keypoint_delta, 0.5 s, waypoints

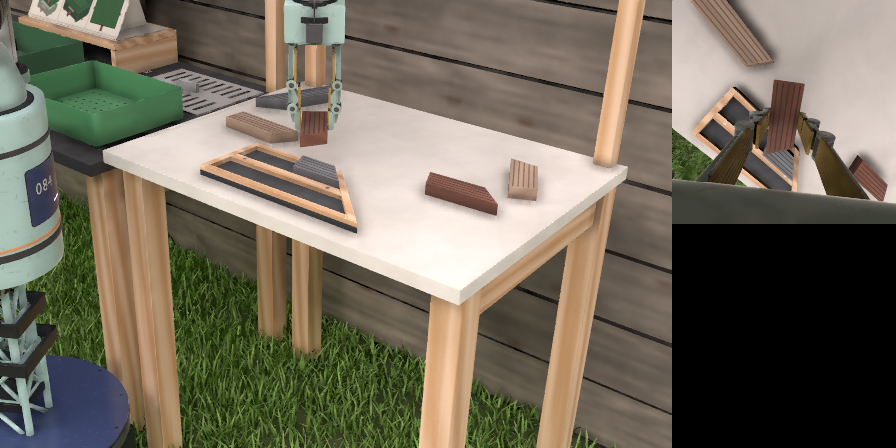R -31 627 1756, 1 100 0, 100 -1 0, 54. Base. Camera 726, 1 45 89, 100 -2 0

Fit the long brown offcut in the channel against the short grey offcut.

R439507466520499460474501538 B500500500
